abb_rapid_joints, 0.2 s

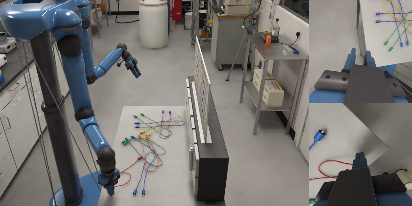R joints 68 5 84 0 -90 -20, 227 -574 32, -1 1 -100, -74 -68 0, 0. L joints 39 -6 125 28 -104 -54, 411 353 222, 45 -21 -87, -42 -91 0, 28. Torso joints 831. Base. Camera 365 -1627 1094, 7 87 -49, 100 -9 -3
T_ROB_R: MoveAbsJ [67.5,5.4,83.8,-0.4,-89.6,-20.1], vmax, fine, tool0;
T_ROB_R: g_MoveTo 0.0;
T_ROB_L: MoveAbsJ [38.9,-5.9,125.4,27.6,-103.6,-53.6], vmax, fine, tool0;
T_ROB_L: g_MoveTo 27.8;
Set_torso [830.9];
Set_base [0.0,0.0,0.0];

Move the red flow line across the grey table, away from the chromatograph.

T_ROB_R: MoveAbsJ [68.5,7.5,78.6,-0.3,-86.7,-21.2], vmax, fine, tool0;
T_ROB_L: MoveAbsJ [39.1,-5.8,125.3,27.6,-103.6,-53.7], vmax, fine, tool0;
Set_base [0.0,-0.1,0.0];
